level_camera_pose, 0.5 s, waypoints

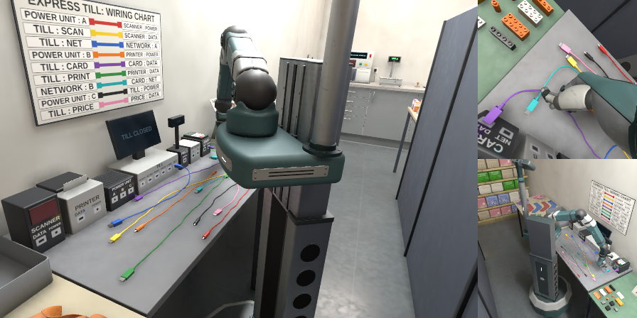R -82 481 1355, -53 80 28, 71 60 -37, 0, tips 53 56 112, 20 45 119, 5 37 70. Base. Camera 1343, 2 36 93, 100 -5 0
R480620589447580528571560463000t500500500i500500500m500500500 B500500500

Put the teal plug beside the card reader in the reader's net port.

R473630594446580526572560465000t500498501m500501500
